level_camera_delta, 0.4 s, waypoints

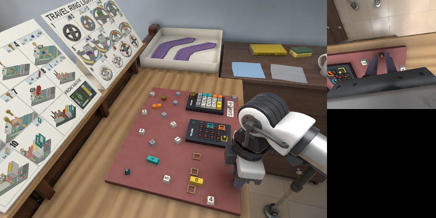R 167 469 246, 1 100 -1, -16 0 -99, 23. Camera 1387, -4 67 74, 100 6 0

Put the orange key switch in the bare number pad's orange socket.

R500513500500500500477
